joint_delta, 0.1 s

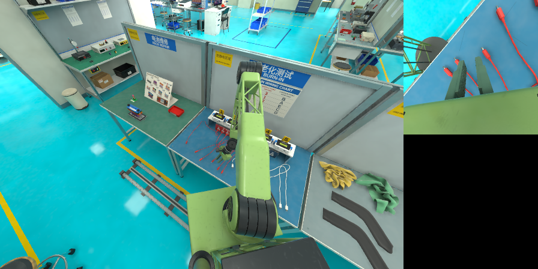R joints 18 74 136 -64 -29 -64, 500 -33 66, -10 49 -86, 97 23 2, 21. Torso joints 973. Base. Head -10 52. Camera 14 182 1088, 61 -11 -79, -17 -99 0

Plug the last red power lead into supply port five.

R505504503452565427500 B500500500
